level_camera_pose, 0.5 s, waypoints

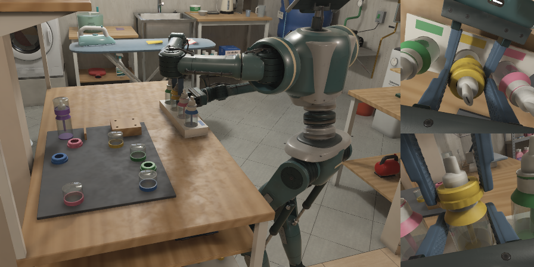R -83 558 1465, -93 7 -36, -36 0 93, 53. L -80 512 1466, 1 100 0, 44 0 -90, 51. Base. Camera 639, 2 44 90, 100 -3 0
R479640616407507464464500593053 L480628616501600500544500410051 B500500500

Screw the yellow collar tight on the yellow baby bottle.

R479640616407507464464501593044 L480629616500600501439501421040
